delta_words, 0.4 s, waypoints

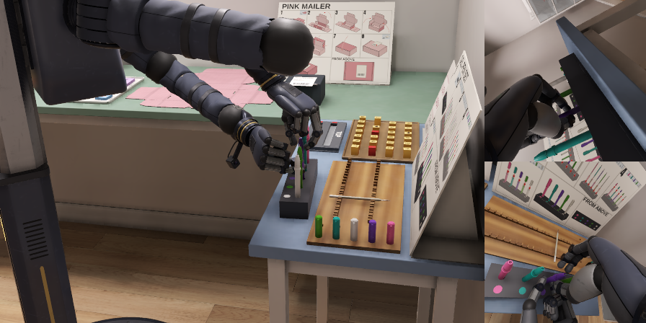R 107 485 1228, 0 100 0, 84 0 -53, 21, tips 15 28 124, 24 64 125, 6 65 126, -10 41 61, -22 40 55. L 103 549 1229, 93 26 -27, 28 -1 96, 0, tips 16 -36 123, 16 -56 125, 7 -45 62, -10 -43 56, -22 -42 51. Base. Camera 615, -2 39 92, 100 5 0

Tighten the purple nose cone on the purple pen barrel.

R right 1 ccw 23 close 1t500501500i500501500m500499500r500500503l501498504 L right 0 open 1t504480492i504519492m500500501r500501500l500500500 B500500500
